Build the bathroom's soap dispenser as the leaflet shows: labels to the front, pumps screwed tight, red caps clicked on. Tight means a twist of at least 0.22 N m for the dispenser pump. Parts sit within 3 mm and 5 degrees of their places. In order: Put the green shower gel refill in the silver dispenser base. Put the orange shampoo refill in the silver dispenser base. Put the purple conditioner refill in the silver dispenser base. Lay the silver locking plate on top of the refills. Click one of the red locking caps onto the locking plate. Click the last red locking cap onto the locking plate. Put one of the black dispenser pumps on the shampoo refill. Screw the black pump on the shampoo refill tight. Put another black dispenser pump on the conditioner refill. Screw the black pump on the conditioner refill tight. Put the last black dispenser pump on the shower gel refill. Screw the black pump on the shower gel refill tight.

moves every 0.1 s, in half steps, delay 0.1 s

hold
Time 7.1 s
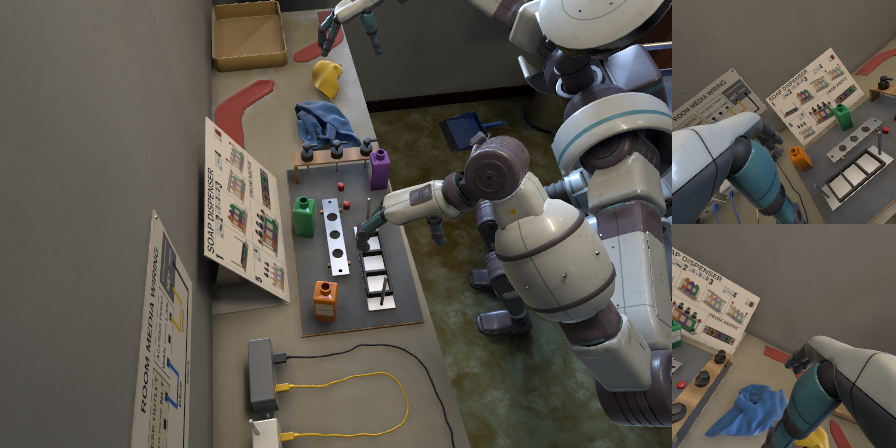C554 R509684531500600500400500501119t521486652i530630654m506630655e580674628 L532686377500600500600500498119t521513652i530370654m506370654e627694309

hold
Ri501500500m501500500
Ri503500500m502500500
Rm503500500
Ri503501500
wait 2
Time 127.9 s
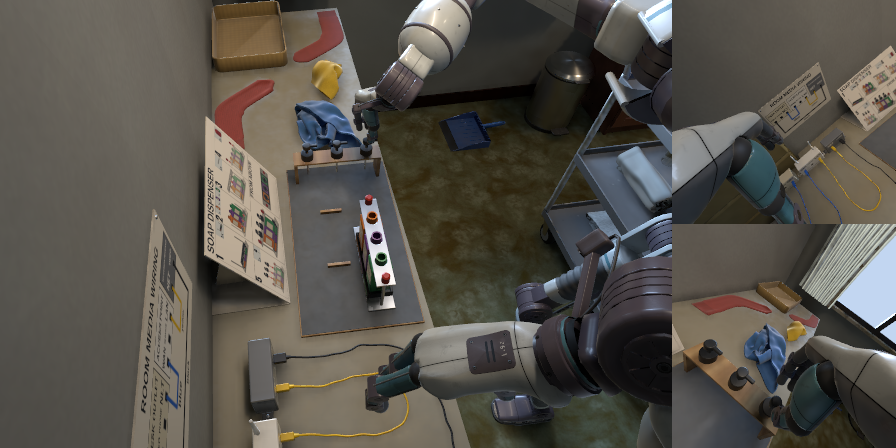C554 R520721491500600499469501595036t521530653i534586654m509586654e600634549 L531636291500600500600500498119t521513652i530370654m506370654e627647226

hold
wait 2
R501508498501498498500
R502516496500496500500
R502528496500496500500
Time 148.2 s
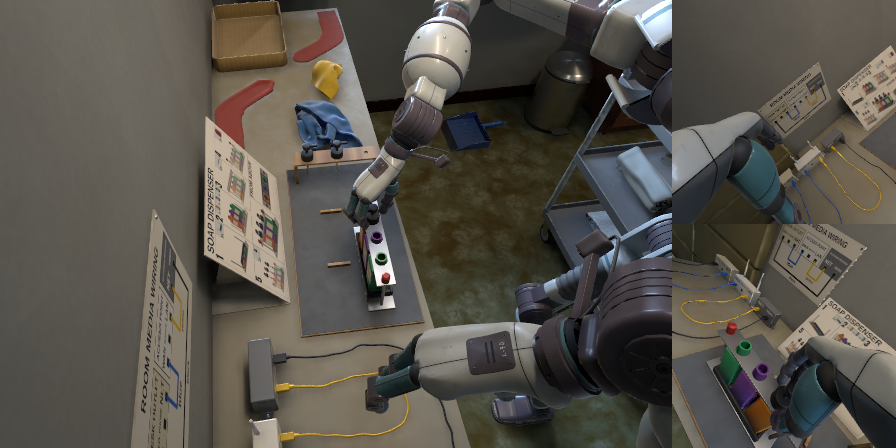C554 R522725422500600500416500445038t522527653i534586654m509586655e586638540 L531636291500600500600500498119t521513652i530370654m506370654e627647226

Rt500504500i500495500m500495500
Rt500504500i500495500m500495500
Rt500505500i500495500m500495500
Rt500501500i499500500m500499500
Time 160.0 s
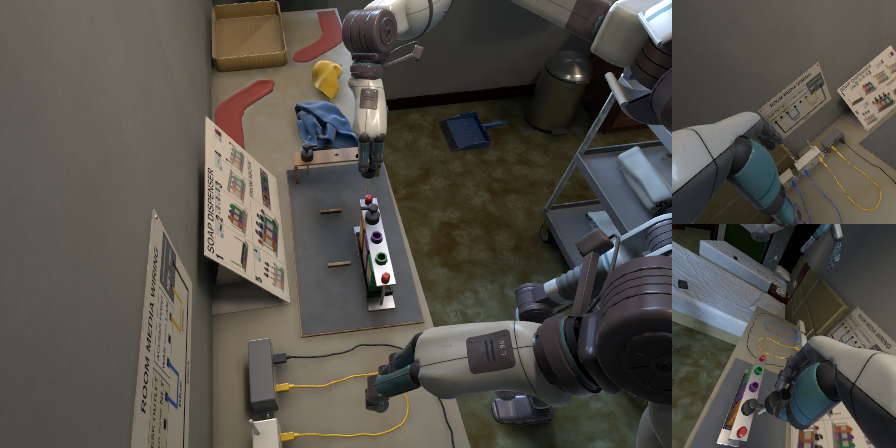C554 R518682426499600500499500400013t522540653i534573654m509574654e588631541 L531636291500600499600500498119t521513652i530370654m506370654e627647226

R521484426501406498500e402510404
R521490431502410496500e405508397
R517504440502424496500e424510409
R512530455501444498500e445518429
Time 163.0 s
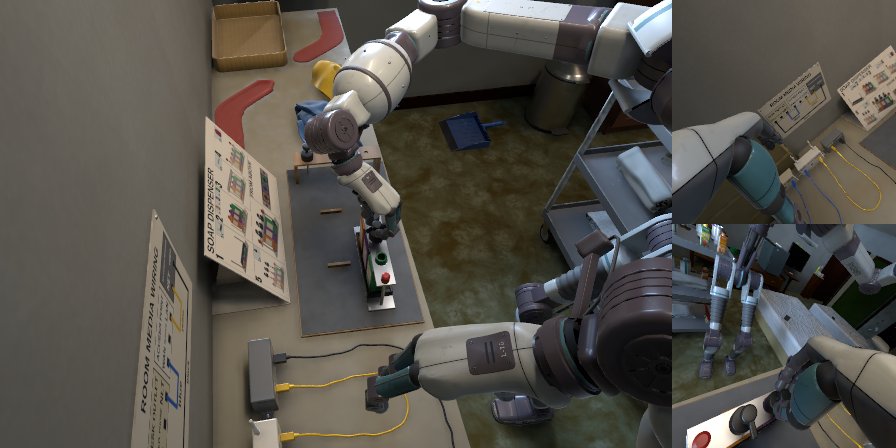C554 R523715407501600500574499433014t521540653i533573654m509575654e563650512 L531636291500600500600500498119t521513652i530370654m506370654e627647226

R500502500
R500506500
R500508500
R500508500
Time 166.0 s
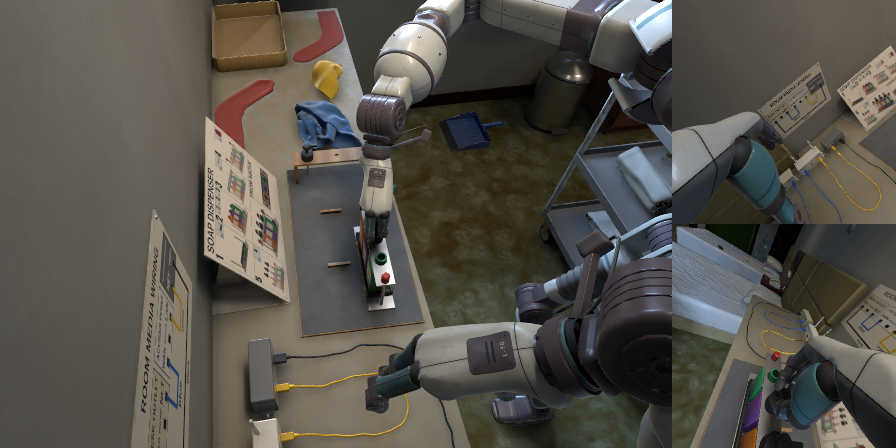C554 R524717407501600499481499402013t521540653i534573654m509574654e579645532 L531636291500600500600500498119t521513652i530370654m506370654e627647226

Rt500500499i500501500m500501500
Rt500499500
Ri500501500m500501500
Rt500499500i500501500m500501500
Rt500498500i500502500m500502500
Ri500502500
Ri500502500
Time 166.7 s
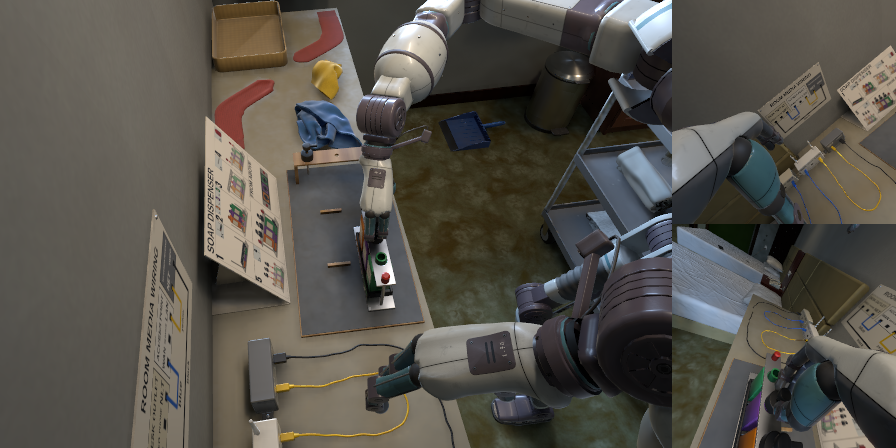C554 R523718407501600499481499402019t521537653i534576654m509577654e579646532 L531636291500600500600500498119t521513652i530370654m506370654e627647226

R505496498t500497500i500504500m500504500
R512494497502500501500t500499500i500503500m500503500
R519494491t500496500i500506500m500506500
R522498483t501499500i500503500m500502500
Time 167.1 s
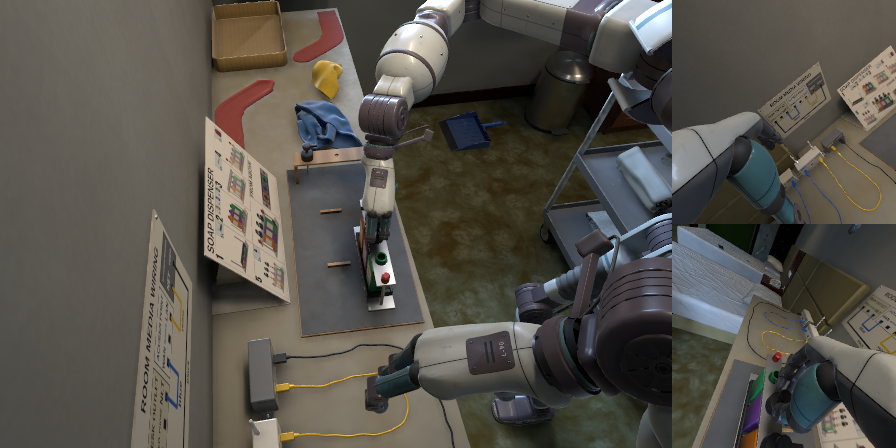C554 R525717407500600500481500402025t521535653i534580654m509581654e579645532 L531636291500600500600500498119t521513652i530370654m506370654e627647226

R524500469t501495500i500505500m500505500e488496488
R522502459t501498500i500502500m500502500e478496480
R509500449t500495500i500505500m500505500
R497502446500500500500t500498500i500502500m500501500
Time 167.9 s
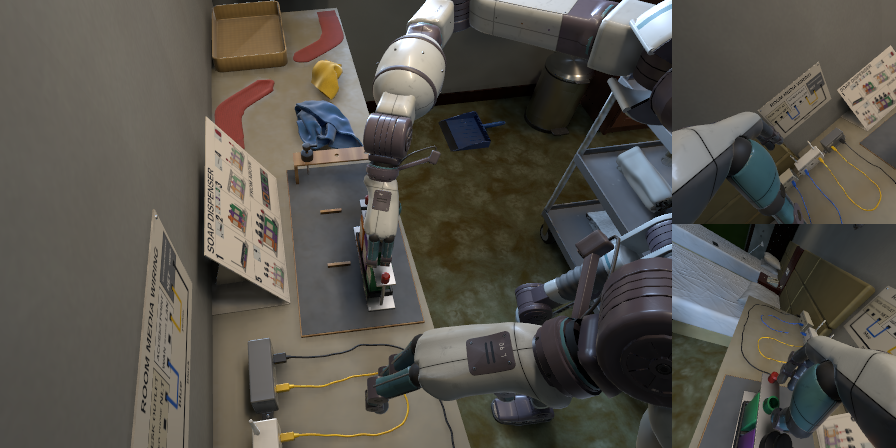C554 R522717391500600500477500403041t521528653i534589654m509589654e568646521 L531636290500600500600500498119t521513652i530370654m506370654e627647226

R450500511499510502500
R457500530500510500500
R470502544500510500500m500501500
R483498549499510502500
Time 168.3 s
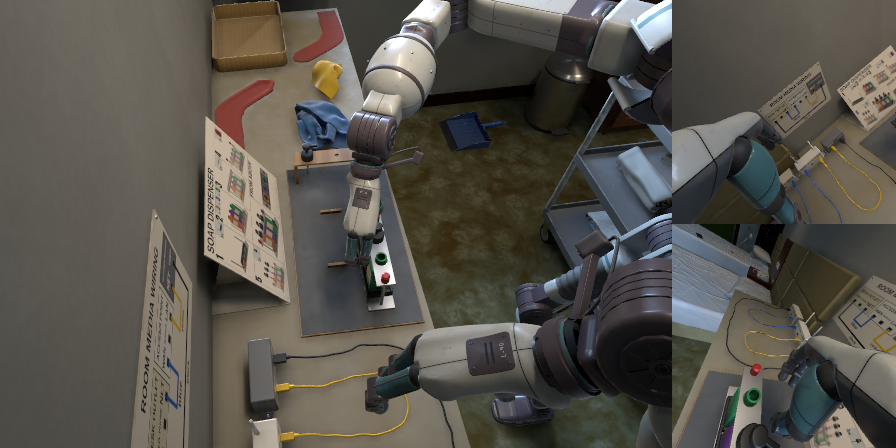C554 R514717396501600500470500404053t521521653i534594654m509595654e569645522 L531637290500600500600500498119t521513652i530370654m506370654e627647226

R500500550499510502500
R517502546500510500500t500499501e535492541
R533502536500510500500e534490538
R542500524500510500500t500498501
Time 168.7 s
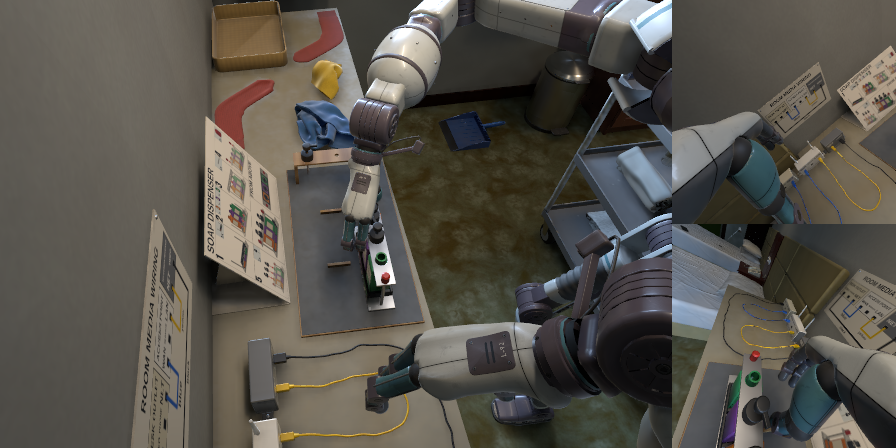C554 R516717405500600500464500407052t521522653i534594654m509595654e576644529 L531636291500600500600500498119t521513652i530370654m506370654e627647226

R546500509500510500500
R546502494500510500500
R540502478500510500500t501498500
R531500463501510498500
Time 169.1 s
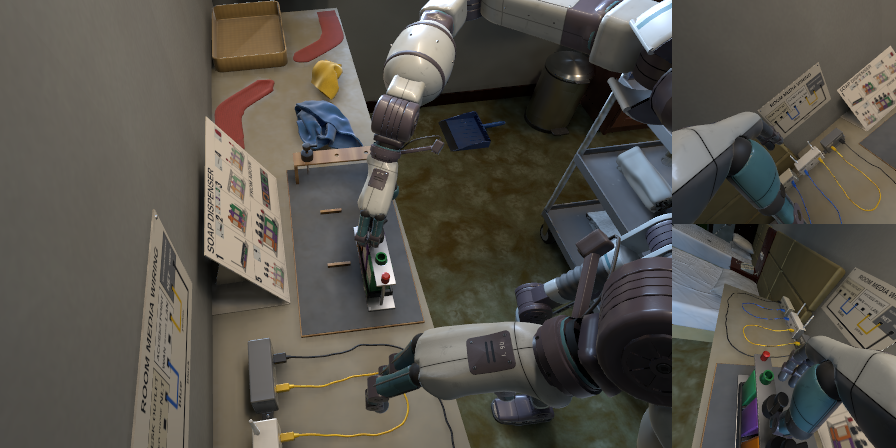C554 R525717405500600500457499410053t520521654i534594654m509595654e579645533 L531636291500600500600500498119t521513652i530370654m506370654e627647226

R516500452501510498500
R500500450500510500500t502500500e467504466
R483502454500510500500t502501500
R467500460500510500500
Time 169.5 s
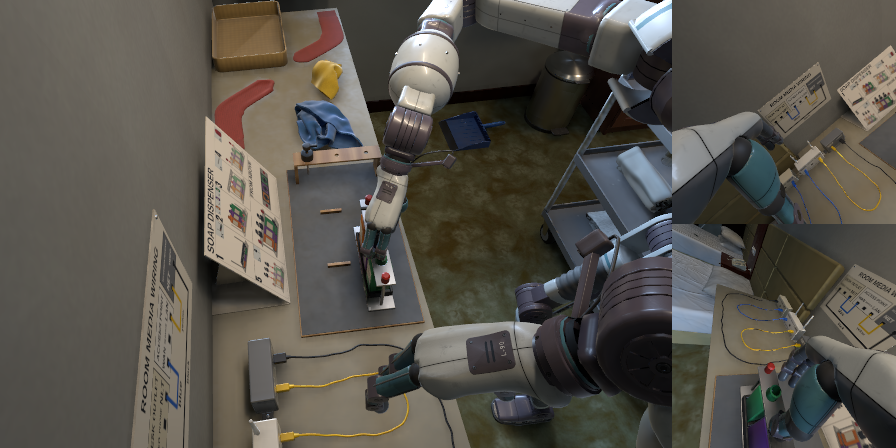C554 R526717395500600500451500413056t521518654i534594654m509595654e573646526 L531636291500600500600500498119t521513652i530370654m506370654e627647226

R457500473500510500500t502503499
R451500488499510502500t501504499
R447500508499510502500
R450500520499510502500t499504500
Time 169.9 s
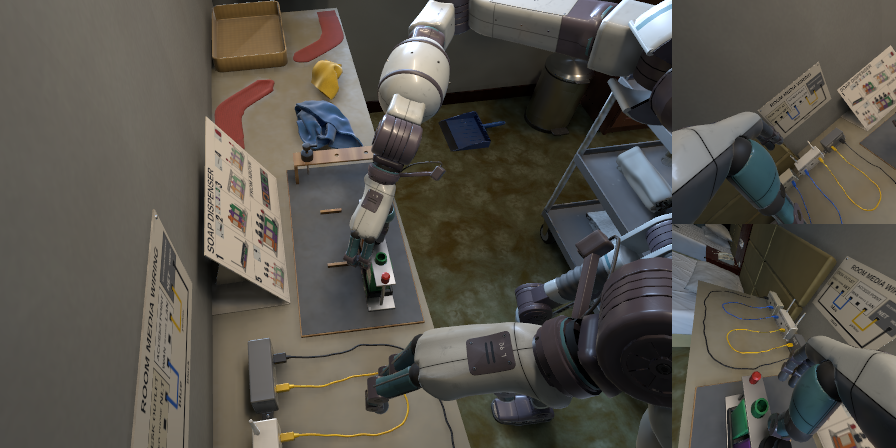C554 R518717392500600500445500416054t523520653i534594654m509595654e569647522 L531636290500600500600500498119t521513652i530370654m506370654e627647226

R461500536500510500500t498503500e510492513
R473502547500510500500e518490523
R491502553502510501500t497500500
R506502553500510500500t497499500
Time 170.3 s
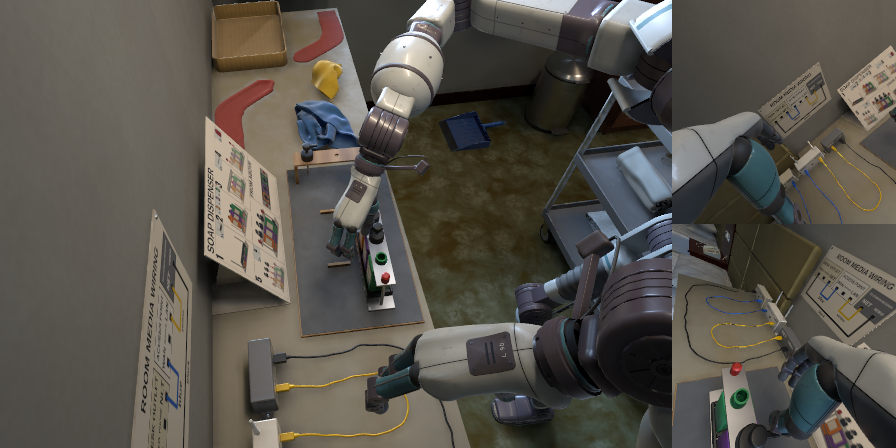C554 R510717401500600500439500421050t523524653i534594654m509595654e572646525 L531637290500600500600500498119t521513652i530370654m506370654e627647226

R522502544499510502500t497498500
R535502536500510500500t498497500
R543502521500510500500t499496500
R546500504500510500500
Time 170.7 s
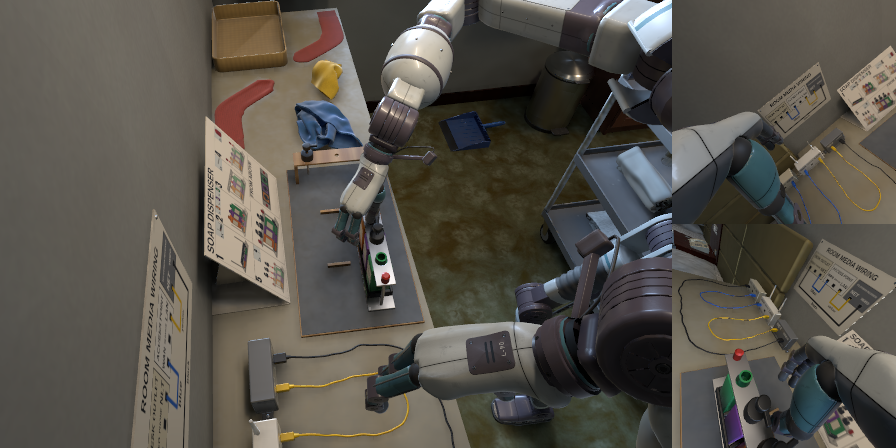C554 R516717408500600500433500426051t520523653i534594654m509595654e579647532 L531636291500600500600500498119t521513652i530370654m506370654e627647226

R545502486500510500500t501496501
R540502473502510501500e491506490
R525500461502510501500
R511500453500508500500t502499500
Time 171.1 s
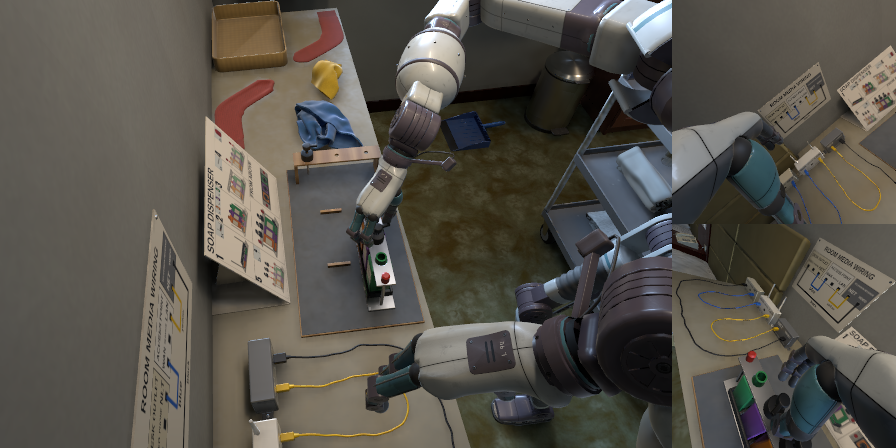C554 R524718404499600500428499431055t519519653i534594654m509595654e578649531 L531636291500600500600500498119t521513652i530370654m506370654e627647226

R494502452501510498500t503500500
R480500455501510498500t503501500
R465500465500510500500t503502500
R456500477499510502500t503503500
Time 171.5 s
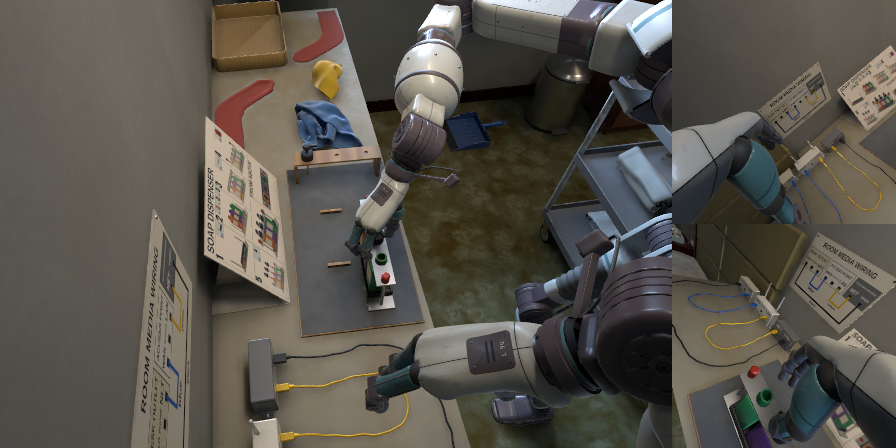C554 R521718395501600500423500436056t521518654i534594654m509595654e572651523 L531636291500600500600500498119t521513652i530370654m506370654e627647226

R453500493499510502500t502504500e483498480
R456500505500510500500t501505500
R464500513500510500500
R477500514500510500500t499501499i500503500m500503500
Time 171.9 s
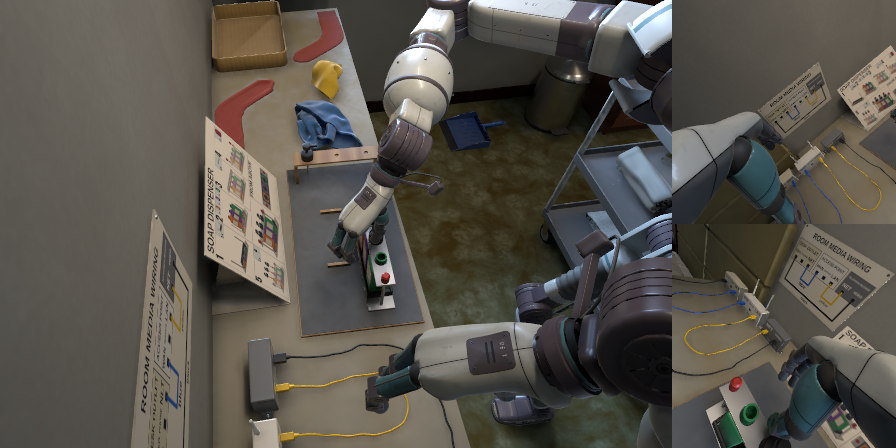C554 R512718395501600500419501441054t524520654i534594654m509595654e569651520 L531636291500600500600500498119t521513652i530370654m506370654e627647226

R490486509t498496499i500506500m500506500
R501474503t497494499i500506500m500506500
R517472512t497494500
R533480525502502501500t497495500
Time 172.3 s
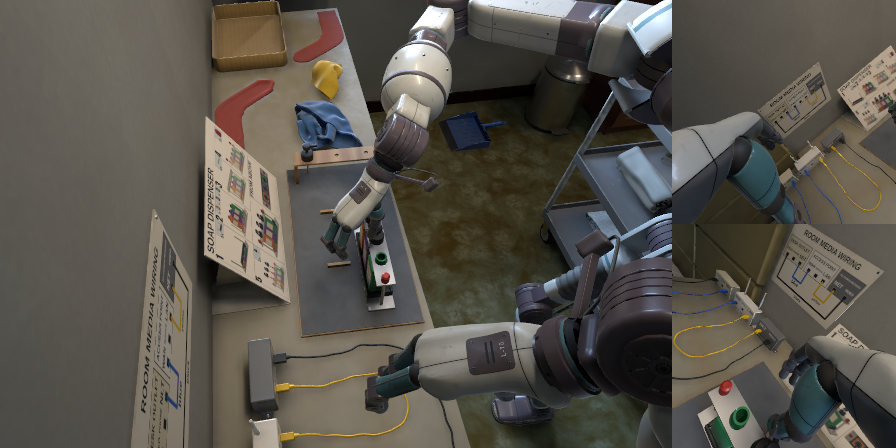C554 R512714396500600500417500444064t522516653i534600654m509601654e570650522 L531636290500600500600500498119t521513652i530370654m506370654e627647226

R544490540t498497500e533490540
R548496546500502500500t499499500e540490545
R545502543500502500500t500501500e540494543
R536502533e532498533
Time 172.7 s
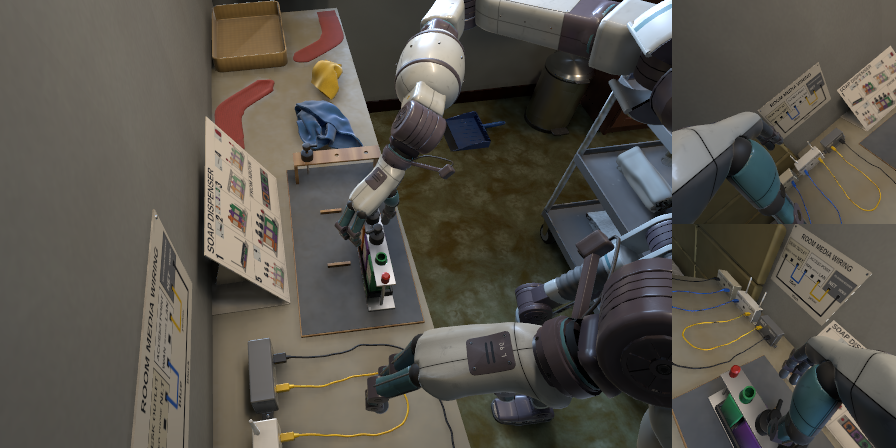C554 R520713404500600500417500445067t521514653i534601654m509601654e575648528 L531636291500600500600500498119t521513652i530370654m506370654e627647226

R521500518e518498519
hold
hold
R498502499
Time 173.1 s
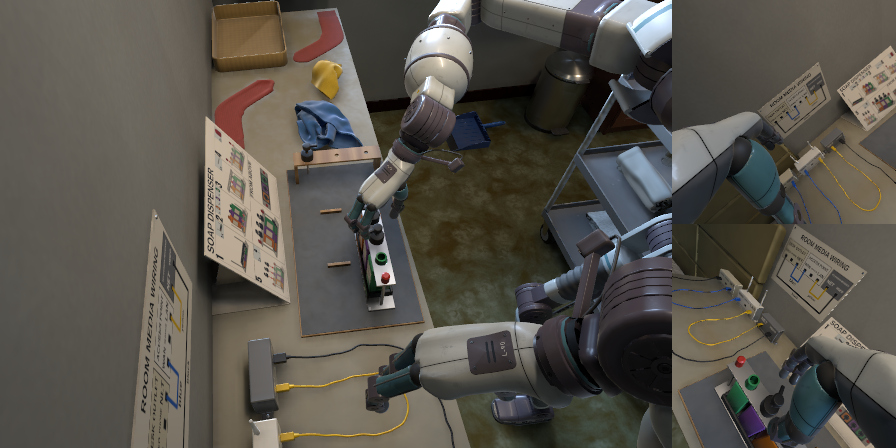C554 R524713407500600500416500445066t521515653i534601654m509601654e580648533 L531636291500600500600500498119t521513652i530370654m506370654e627647226

hold
R500504500
R500514500
R500530500
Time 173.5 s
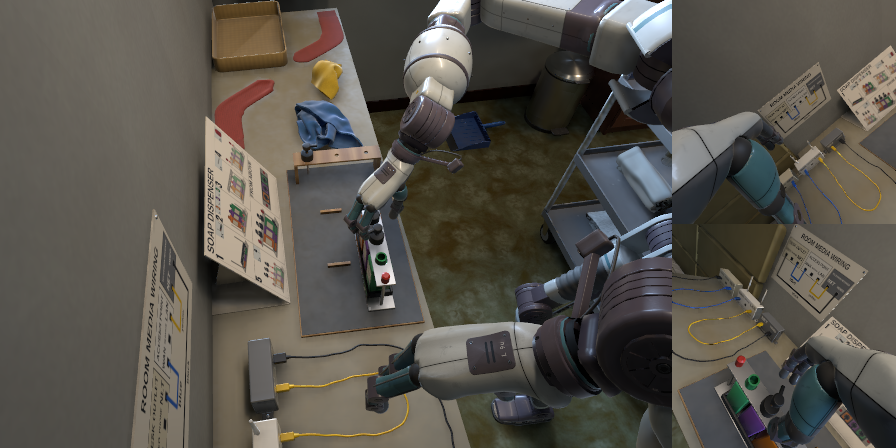C554 R524713407500600500416500445066t521515653i534601654m509601654e580648533 L531636291500600500600500498119t521513652i530370654m506370654e627647226

R500550500
R500556500
R500546500e503520497
R499528502t500504500i500496500m500497500e501508498
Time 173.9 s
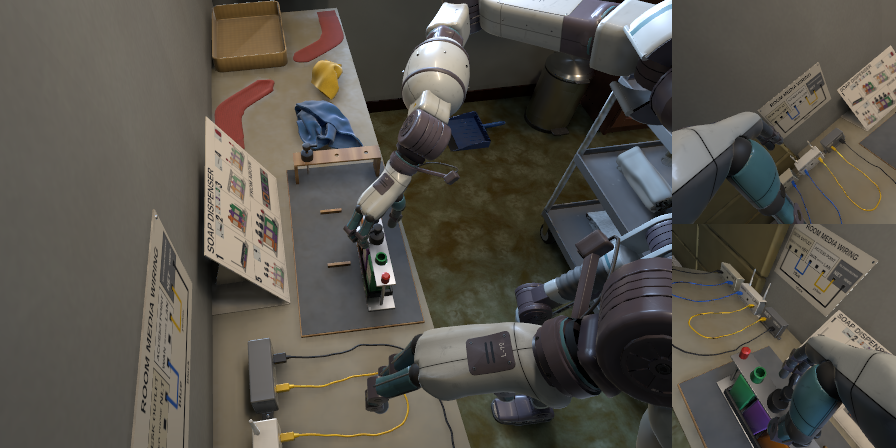C554 R524724407500600500416500445066t521515653i534601654m509601654e580654532 L531636291500600500600500498119t521513652i530370654m506370654e627647226

Rt500505500i500495500m500495500
R502504501t500505500
Rt500504500i500495500m500495500
Rt500504500i500495500m500495500
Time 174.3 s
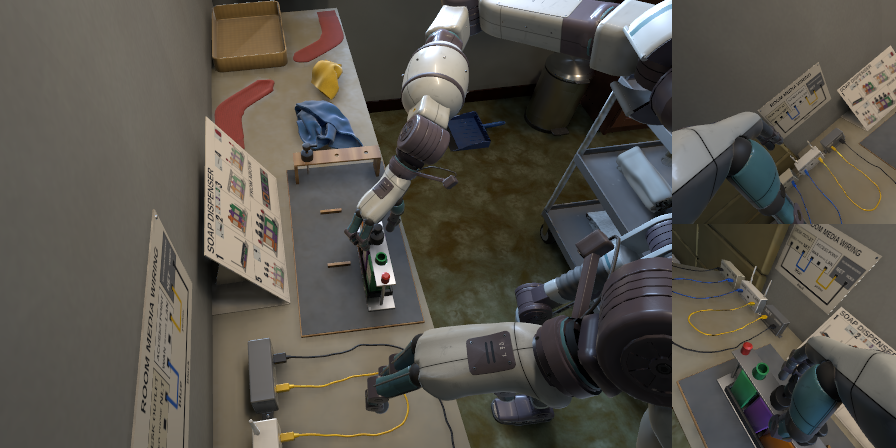C554 R524725407500600500416500445057t521519653i534596654m509597654e580654532 L531636291500600500600500498119t521513652i530370654m506370654e627647226

Rm500495500
Rt500504500i500495500m500495500
Rt500504500i500495500m500495500
Rt500504500m500495500
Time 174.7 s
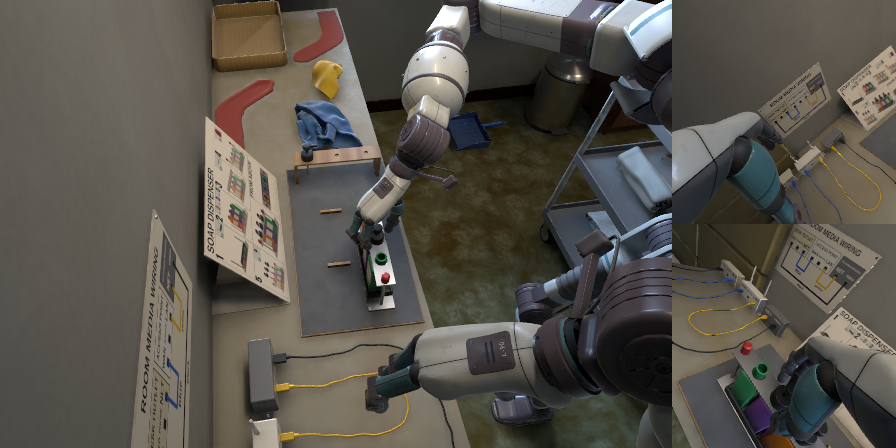C554 R524725407500600500416500445045t521524653i534589654m509590654e580654532 L531636291500600500600500498119t521513652i530370654m506370654e627647226

Rt500504500i500496500m500495500
Rt500504500i500496500m500495500
Rt500504500i500496500m500495500
Rt500504500i500496500m500495500
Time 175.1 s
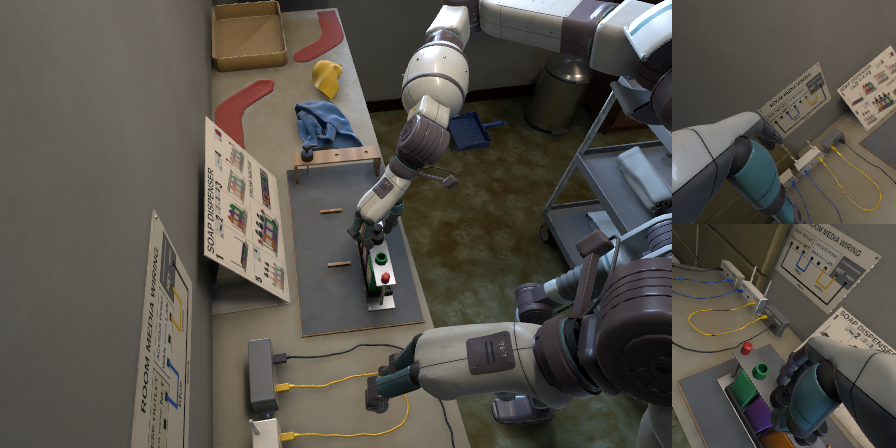C554 R524725407500600500416500445035t521528653i534584654m509584654e580654532 L531636291500600500600500498119t521513652i530370654m506370654e627647226

Rt500504500i500496500m500495500
Rt500504500i500496500m500495500
Rt500504500i499500500m500501500
Rt500505499i499498499m500497499
Rt501517496i499492498m500492497
Rt503527492i498486496m499486494
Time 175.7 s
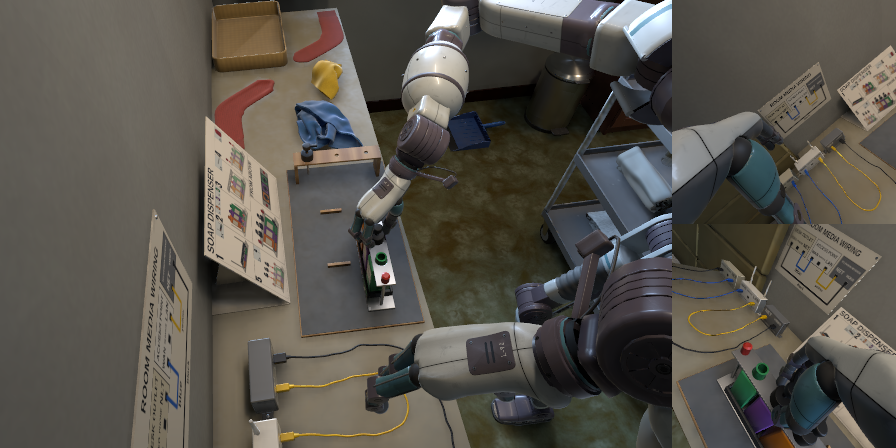C554 R524725408500600500416500445027t521533653i534581654m509580654e580654532 L531636291500600500600500498119t521513652i530370654m506370654e627647226

Rt503529491i498485496m499486494
R500500500500510500500t503529491i498485496m499485494
R500498500500526500500
R501500498500546500500
R501500498500560500500e475530466
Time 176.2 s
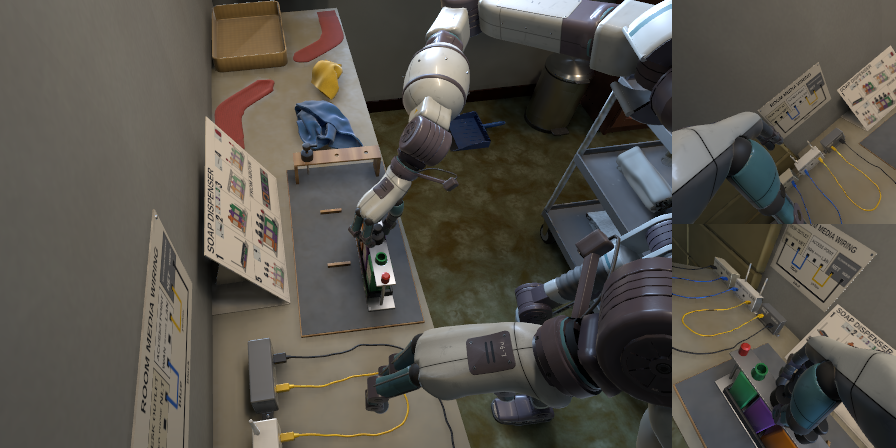C554 R524725408500600500411500455025t521533653i534580654m509579654e579657530 L531636291500600500600500498119t521513652i530370654m506370654e627647226

R501500498501570498500
R500498500503572499500
R500498500502568501500t508529490e460532442
R500500500504558502500
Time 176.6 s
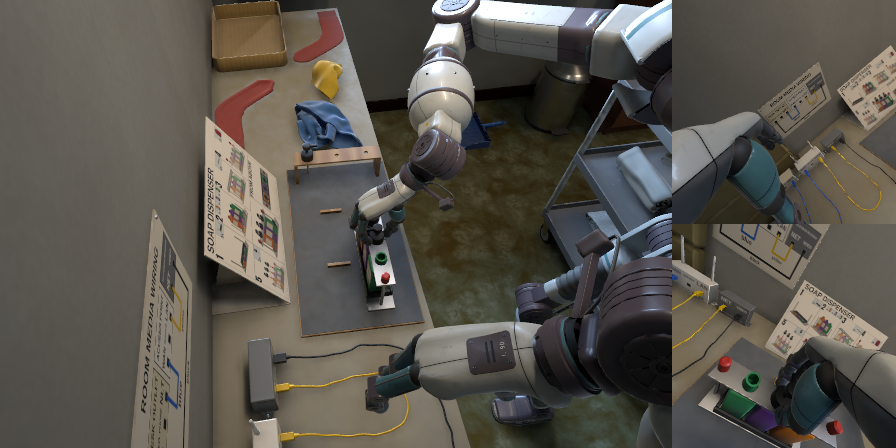C554 R524725407501600499400500494025t516534653i534579654m509579654e575663523 L531636291500600500600500498119t521513652i530370654m506370654e627647226

R500498500504540502500
R499498502503520499500t514529491m499484494
hold
R501498503t516530491m499484493
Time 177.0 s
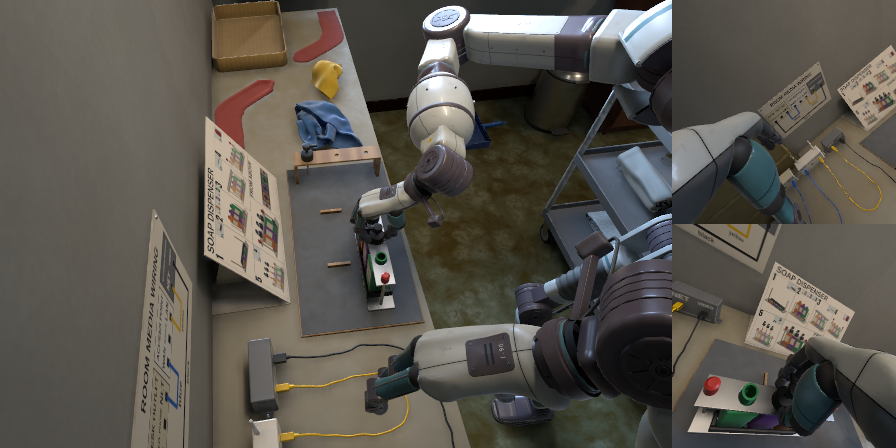C554 R524725407500600500402500522024t513534652i535577654m509580654e570667516 L531637290500600500600500498119t521513652i530370654m506370654e627647226

hold
R501498503499502502500t517530491
R501498503499490502500
R501498503500478500500t518530490
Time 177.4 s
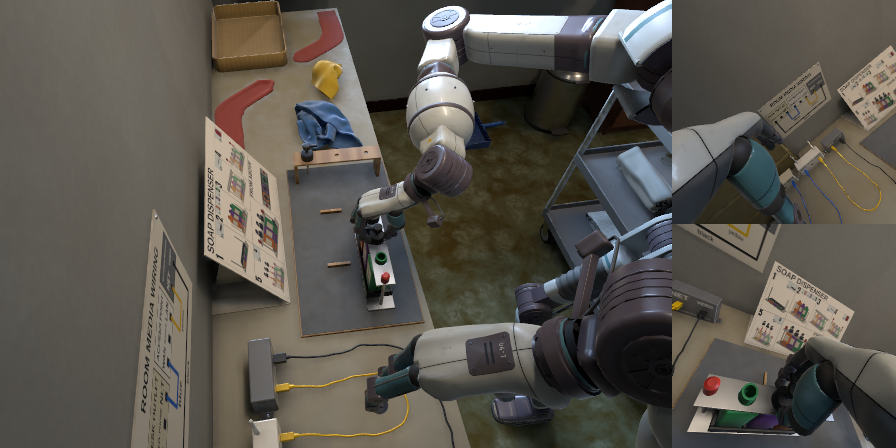C554 R524725407500600500402500519024t514534652i535577654m509579654e570666516 L531637290500600500600500498119t521513652i530370654m506370654e627647226

R501498503498476499500
R499498502497480501500t513523494i497491497m499488496e513484521
R500498500497488501500t502508499i499496499m500496499
Rt496500500i500499500m500501500
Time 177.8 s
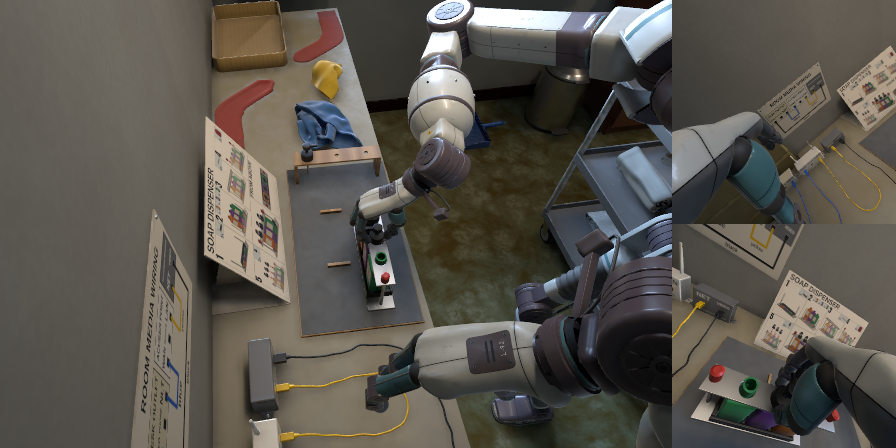C554 R524725407500600500400500504026t519533653i535579654m509579655e573663520 L531636291500600500600500498119t521513652i530370654m506370654e627647226

Rt496500500i500499500
Rt498500499i500500499m500501499
Rt499500499i500500499m500501499
Rt500498499i500502500m500503500
Rt502495500i499508500m500508500
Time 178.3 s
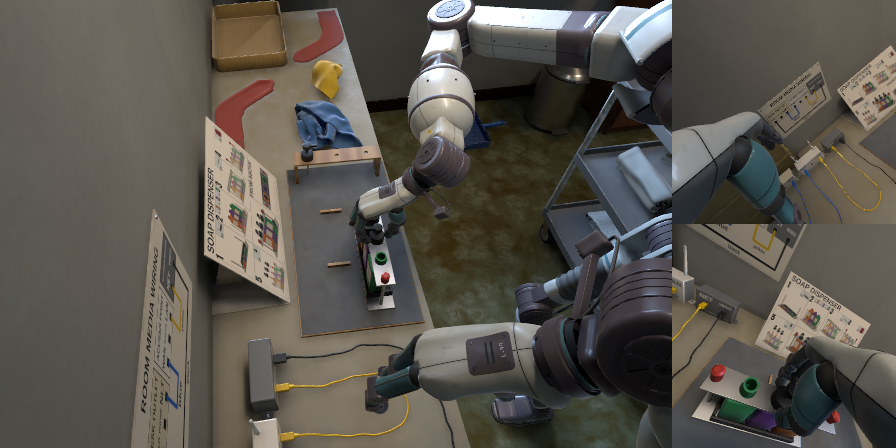C554 R524725407500600500400500505030t515531652i535580654m509581654e573663521 L531636291500600500600500498119t521513652i530370654m506370654e627647226

Rt504492500i500513500m500511500
Rt504491501i499514500m500511500
Rt503490501i499512501m500510501
Rt502491501i499509501m500510501
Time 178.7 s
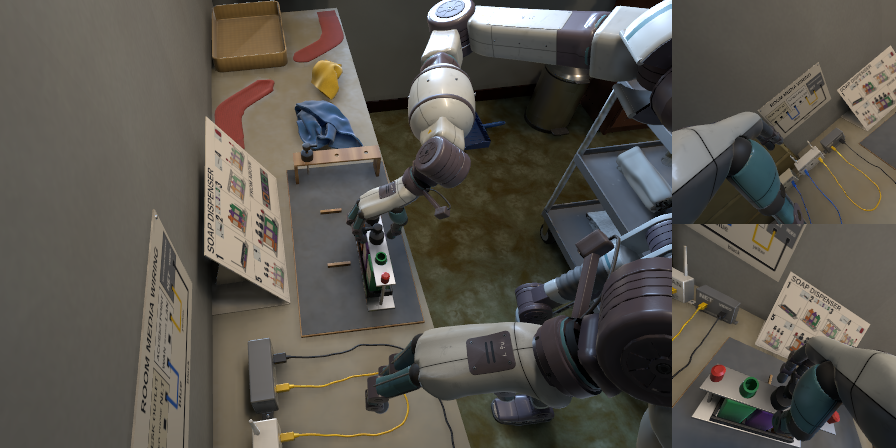C554 R524725407500600500400500505051t519522653i535594654m509593654e573663521 L531636291500600500600500498119t521513652i530370654m506370654e627647226

Rm500507500
Rt501497500i500503500
hold
hold
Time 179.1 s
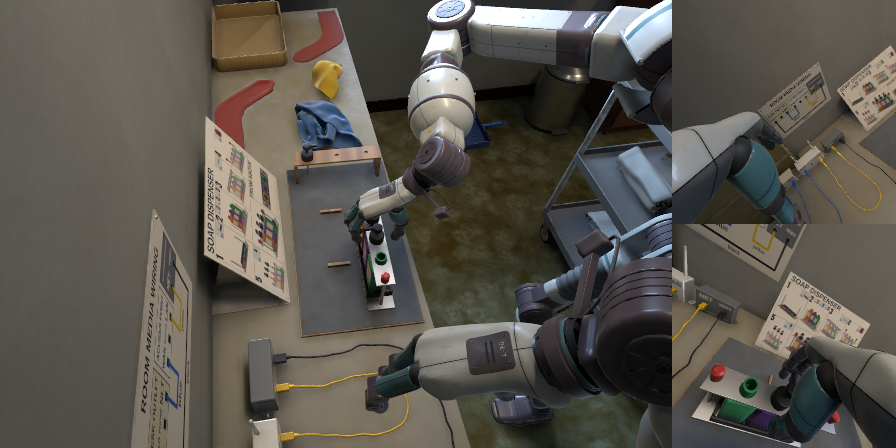C554 R524725407500600500400500505065t521515653i534601655m509601654e573663521 L531636291500600500600500498119t521513652i530370654m506370654e627647226

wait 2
R500488500
R500472500
R500444500
R498426504e490460502
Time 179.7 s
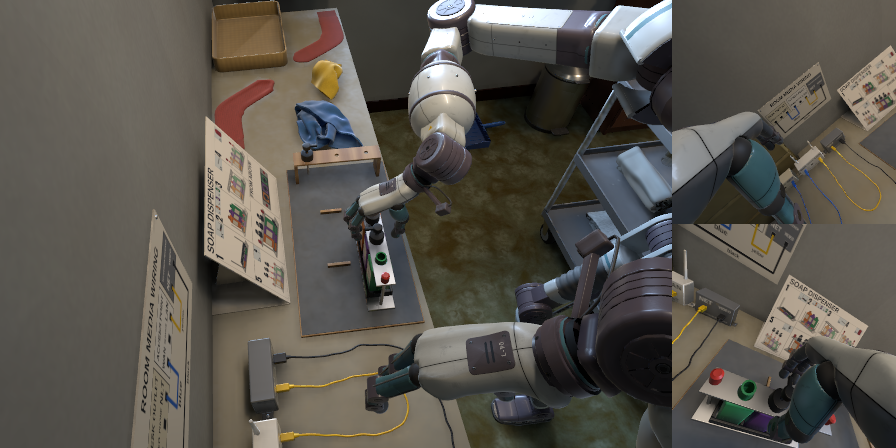C554 R524720407500600499400500505066t521515653i534601655m509601654e572661521 L531636291500600500600500498119t521513652i530370654m506370654e627647226

R491422516502506501500
R480436531500514500500
R468468556501526498500
R455492576501534498500t500503500i500498500m500498500e518488523
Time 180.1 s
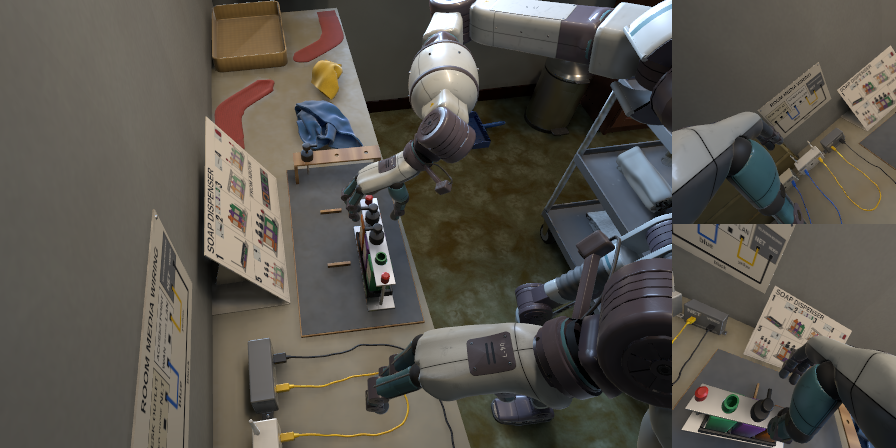C554 R520707413500600500401500514066t521515653i534601655m509601654e572655524 L531636290500600500600500498119t521513652i530370654m506370654e627647226

R449510589501540498500t500506500i500495500m500495500e523494527
R446514592500542500500t500510500i500491500m500492500e522496525
R447516595502542501500t500511500i500490500m500490500e521502522
R445516594502542501500t500505500i500497500m500493500e519502517
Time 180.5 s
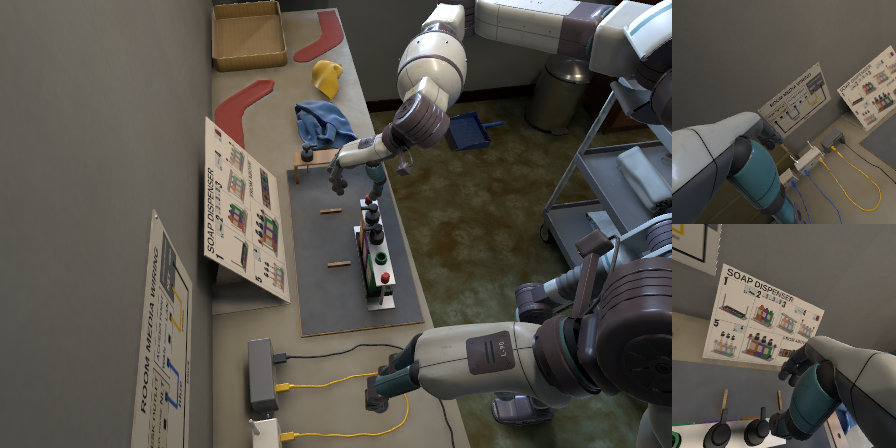C554 R509709432500600499409501541049t521524653i534593655m509594654e577654529 L531636291500600500600500498119t521513652i530370654m506370654e627647226

R445516594502542501500t501506499i499496499m500496499e516502513
R445516594502542501500t500499500i500497500m500499500e512502512
R445516594502542501500t500502500i500495500m500497500e508504508
R445516594502542501500t500503500i500498500m500498500e505504504
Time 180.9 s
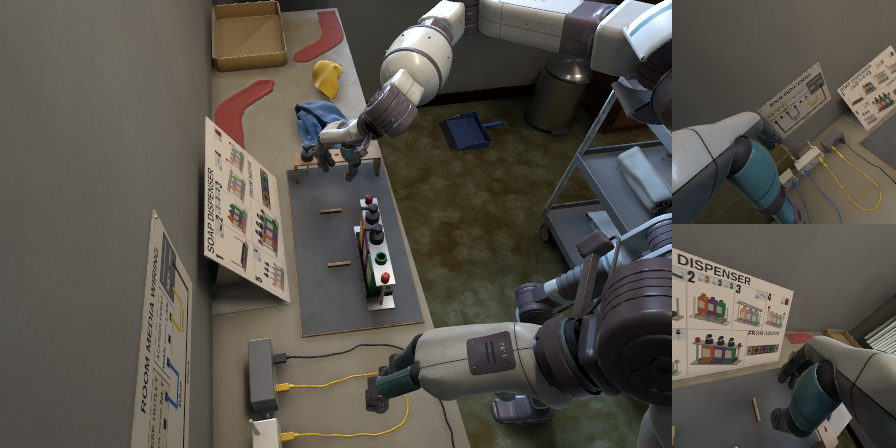C554 R498713451501600499425501566042t521527653i534589655m509590654e580655532 L531637291500600500600500498119t521513652i530370654m506370654e627647226

R445516594502542501500t501517496i499493498m500492498e502502501
R445516594502542501500t500502500i500499500m500498500e499504497
R445516594502542501500t500505499i500496500m500498500e496504494
R446518590502542501500t499492502i501502501m500502501e493506491
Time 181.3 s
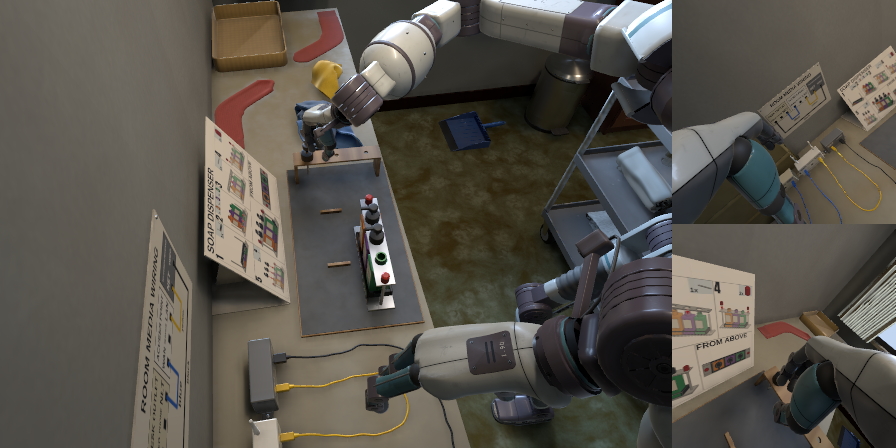C554 R487716470501600499448501585030t522534652i533585654m509585654e580655531 L531636291500600500600500498119t521513652i530370654m506370654e627647226

R453520580502536501500t500495501m500501501e489508489
R461522566502530501500i500502500e489510489
R475522544502520501500e493508491
R486516522501510503500
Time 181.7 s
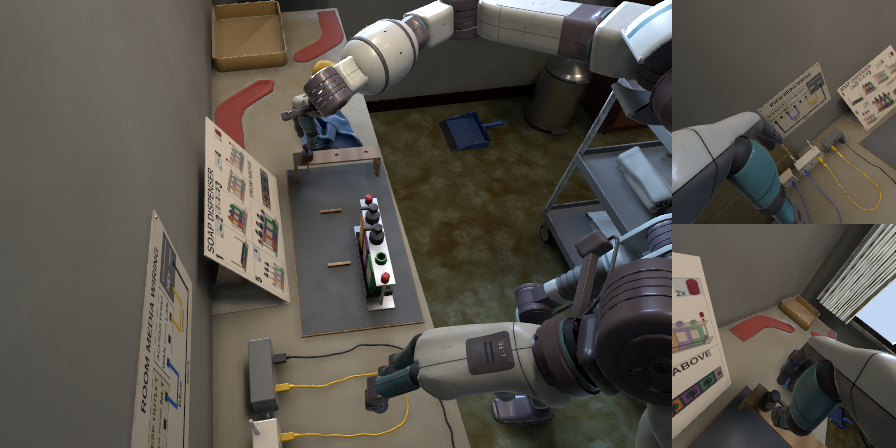C554 R479720484501600499468501595035t521530653i534586654m509586655e579657529 L531636291500600500600500498119t521513652i530370654m506370654e627647226

R495510507
hold
R501500498502500501500
hold
